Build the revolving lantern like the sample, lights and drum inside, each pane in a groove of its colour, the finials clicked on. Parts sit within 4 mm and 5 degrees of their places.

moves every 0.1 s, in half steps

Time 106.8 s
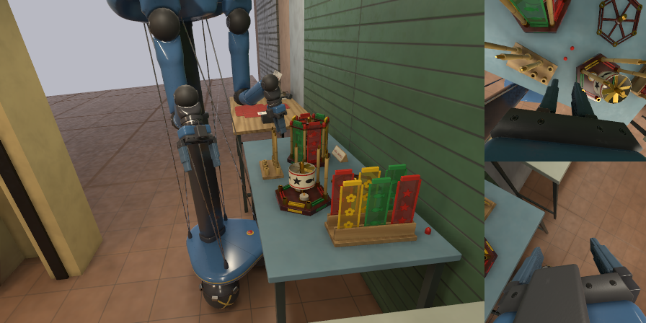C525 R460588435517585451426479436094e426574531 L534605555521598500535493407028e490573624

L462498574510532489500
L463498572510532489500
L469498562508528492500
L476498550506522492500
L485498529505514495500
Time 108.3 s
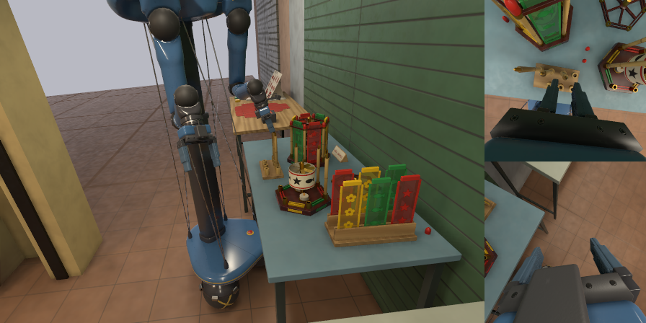C525 R460588435517585451426479436094e426574531 L526612575531595501505500400028e482566649

L519558501
L515548500
L513536501
L509526502
L504514501
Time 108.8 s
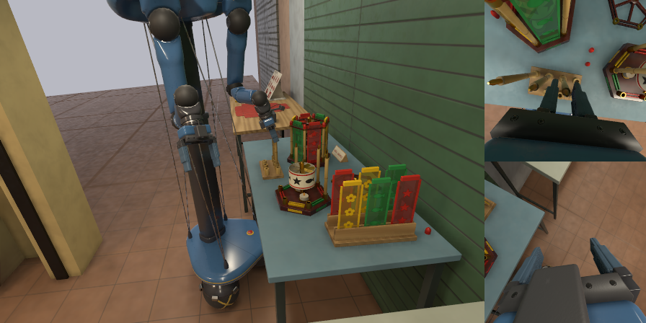C525 R460588435517585451426479436094e426574531 L530625575531595501505500400028e480567648

hold
hold
L500498500500500500472
hold
hold
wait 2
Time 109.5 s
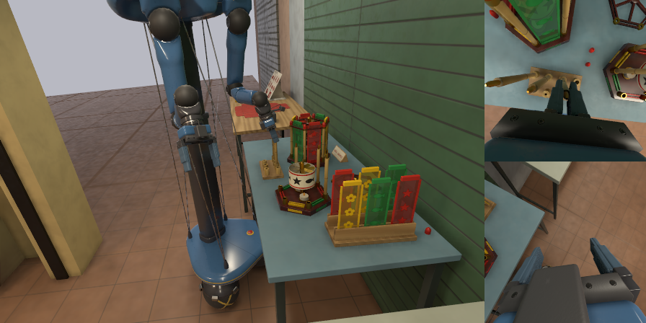C525 R460588435517585451426479436094e426574531 L530625575531595501505500400013e479567647

hold
hold
hold
L500482500
L500462500
L500450500
